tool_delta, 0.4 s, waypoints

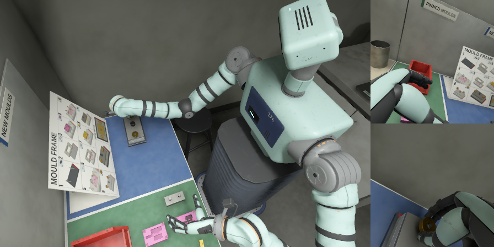R -242 817 643, 1 100 -1, 3 1 100, 21, tips 13 21 105, 20 54 105, 6 55 106. L 20 654 159, -49 44 75, 79 -15 60, 81, tips 13 10 103, 18 -89 104, 3 -89 105. Base. Camera 1682, 4 81 59, 100 -4 0

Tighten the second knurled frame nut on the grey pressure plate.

R500500500499501500485t501509498i499495499m499490496 L500500499500500500500 B500500500
